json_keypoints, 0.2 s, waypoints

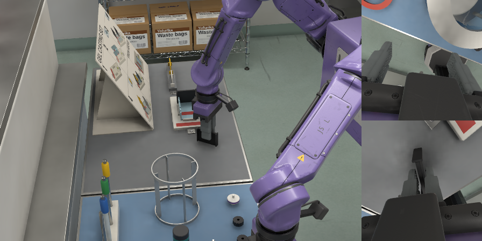R 390 -326 38, 0 0 -100, -73 -68 0, 15. L 521 388 226, 0 0 -100, 0 -100 0, 94. Base. Camera 851 1001 1046, -23 -79 -56, -95 30 -4
{"right": {"points": [390.4, -325.7, 157.8, 403.0, -314.1, 37.8, 377.5, -338.0, 37.9]}, "left": {"points": [521.0, 387.8, 345.6, 521.0, 330.8, 225.6, 520.9, 444.8, 225.5]}, "base": [0.0, 0.0, 0.000]}

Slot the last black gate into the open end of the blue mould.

{"right": {"points": [391.1, -326.1, 157.7, 398.1, -319.6, 37.7, 383.5, -333.3, 37.8]}, "left": {"points": [521.4, 387.5, 345.7, 521.4, 330.5, 225.7, 521.4, 444.5, 225.7]}, "base": [0.2, 0.0, 0.000]}
